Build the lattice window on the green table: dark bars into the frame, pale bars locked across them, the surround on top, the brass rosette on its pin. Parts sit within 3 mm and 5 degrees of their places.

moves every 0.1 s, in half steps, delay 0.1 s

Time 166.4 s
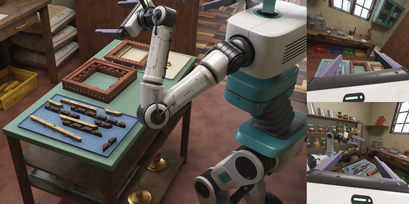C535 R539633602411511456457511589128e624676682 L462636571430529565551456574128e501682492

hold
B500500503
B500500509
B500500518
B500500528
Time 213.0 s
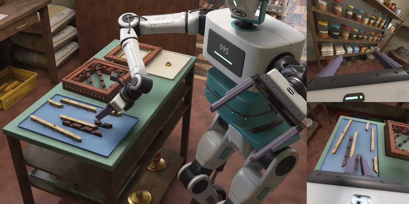C535 R450732556437573527540500592020e478659608 L543636412418529451443456570128e630682427

R502510501
R502522501501500498500
R502532501
R502534501
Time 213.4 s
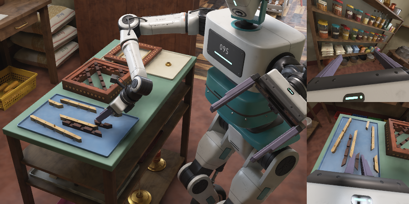C535 R450736556438574527540500592020e478661607 L542636412418529451443456570128e630682427

R500528500
R499520502
hold
R500502500
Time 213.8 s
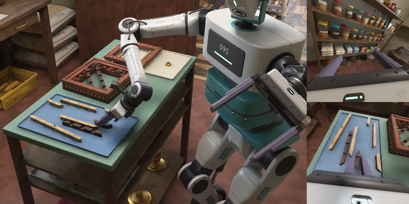C535 R450740556438573527540500592020e479664607 L542636412418529451443456570128e630682427

hold
hold
R500500500500500500480
hold
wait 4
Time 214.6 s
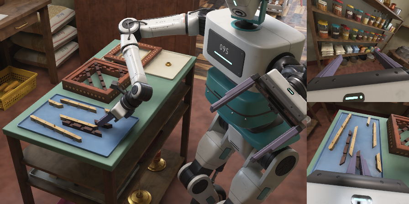C535 R450740556438573527540500592014e479664607 L542636412418529451443456570128e630682427

R500494500
R500482500
R500468500
R500458500e497470503
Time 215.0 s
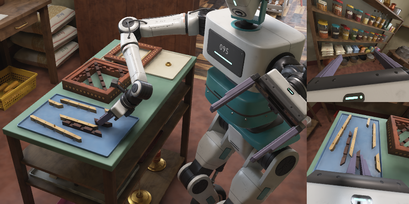C535 R450736556438573527540500592014e479662608 L542636412418529451443456570128e630682427

R498448506502502501500e497468507
R493440517502506501500e499470519
R481442540500514500500e501472533
R469450567500522500500e504472547
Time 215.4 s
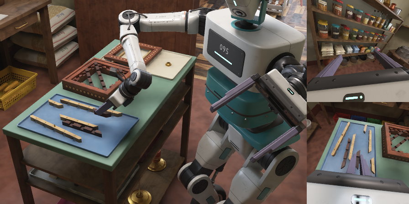C535 R448724561439573530544500590014e478655612 L543636412418529451443456570128e630682427

R461464588500528500500
R456478594500532500500
R456488599500532500500
R456496599502532501500
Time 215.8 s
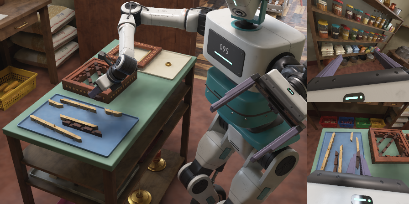C535 R439719581448574543564500577014e481652625 L542636412418529451443456570128e630682427

R457500597502532501500
R457500597500532500500
R457500597499532502500e513496536
R459500598499532502500e510496528
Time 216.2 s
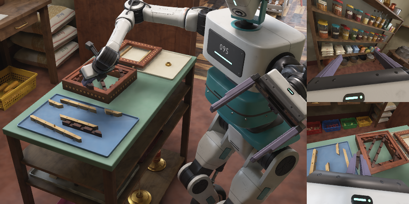C535 R429719603460574555581500559014e484652634 L542636412418529451443456570128e630682427

R457502597502532501500e508500523
R458506595502532501500e505504513
R461514588500528500500e502506505
R465524578499526502500
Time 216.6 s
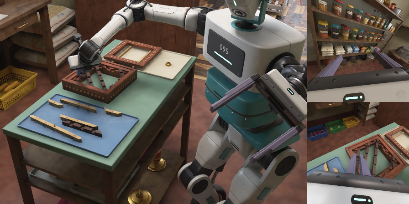C535 R420720624475574563593499538014e485653637 L542636412418529451443456570128e630682427

R472532560501520503500
R484534532502510501500
R495524511
R499510502
